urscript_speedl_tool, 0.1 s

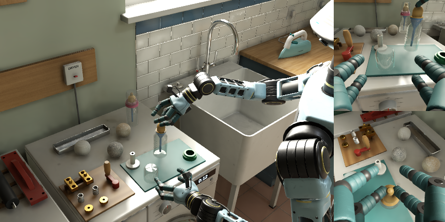R -7 750 1088, -75 64 -17, -23 -1 97, 30, tips 19 -23 131, 19 23 131, -19 12 130, -19 -11 130. L 36 853 870, -53 20 83, 84 0 54, 75, tips 19 46 131, 19 -46 131, -19 -46 131, -19 46 131. Base. Camera 1785, 2 55 84, 100 -3 0

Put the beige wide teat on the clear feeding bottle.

speedl(in_tool([0.000, 0.000, 0.000, 0.00, 0.00, 0.00]), a=5) # right
rq_move(176) # right
set_thumb([0.000, -0.025, 0.000]) # right
set_index([0.000, 0.025, 0.001]) # right
set_middle([0.000, 0.028, 0.001]) # right
set_ring([0.000, -0.018, 0.001]) # right
speedl(in_tool([0.000, 0.000, 0.000, 0.00, 0.00, 0.00]), a=5) # left
rq_move(82) # left
set_thumb([0.000, 0.000, 0.000]) # left
set_index([0.000, 0.000, 0.000]) # left
set_middle([0.000, 0.000, 0.000]) # left
set_ring([0.000, 0.000, 0.000]) # left
set_base([0.000, 0.000, 0.00])
